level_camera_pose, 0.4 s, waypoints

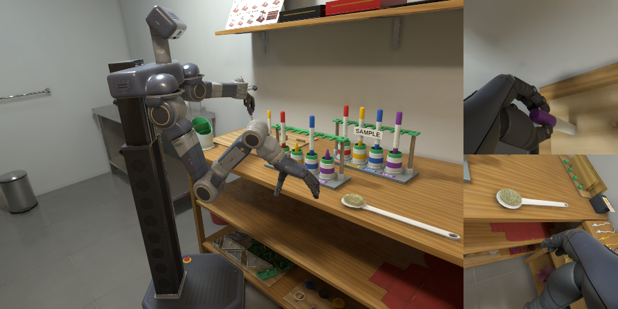R 158 471 845, 0 100 0, 100 0 -7, 96, tips 15 -12 123, 21 106 124, 4 106 125, -13 107 122, -28 104 102. L 84 466 2000, 0 100 0, -49 0 -87, 14, tips 15 -32 124, 24 -62 125, 6 -61 125, -10 -40 65, -21 -39 58. Base. Camera 602, -3 36 93, 100 9 0
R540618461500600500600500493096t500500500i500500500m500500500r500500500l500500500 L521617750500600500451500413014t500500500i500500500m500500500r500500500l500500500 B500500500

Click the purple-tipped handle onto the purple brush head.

L521610749500600500451500413000t501487496i499506498m500505498r500500496l501500496
